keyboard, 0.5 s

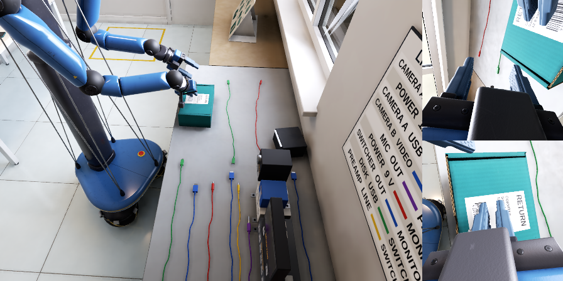R -80 869 1067, 30 77 56, 95 -31 -8, 14. L -83 804 1157, 85 53 -7, -53 85 4, 60. Base. Camera 1720, 1 75 66, 100 -1 0

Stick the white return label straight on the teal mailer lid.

R> a5 f14 w1
